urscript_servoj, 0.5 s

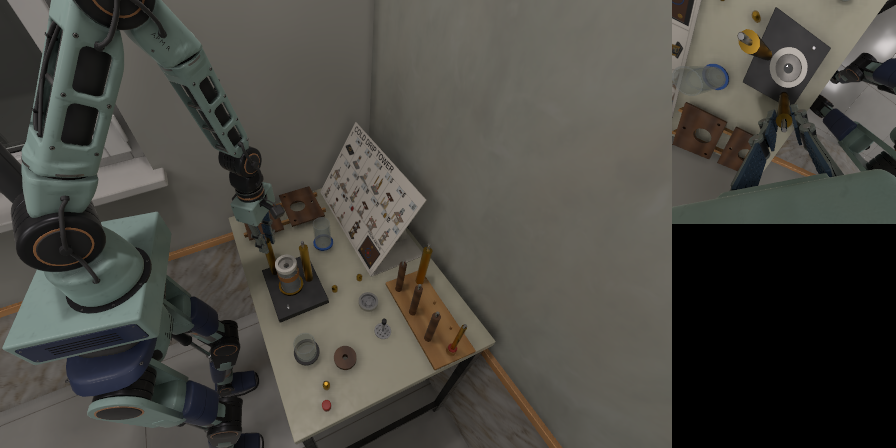R joints -25 32 6 136 -15 12 -101, 309 164 170, 0 0 -100, -56 -83 0, 24. Torso joints 441. Base. Camera 391 -444 874, 12 66 -74, 97 -23 -4
servoj([-0.4284, 0.5541, 0.1108, 2.3812, -0.2663, 0.2180, -1.7650])
rq_move(211)
set_torso([0.441])
set_base([0.000, 0.000, 0.0000])

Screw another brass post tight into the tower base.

servoj([-0.6013, 0.5560, -0.0715, 2.3803, 0.1764, 0.2113, -1.0774])
rq_move(229)
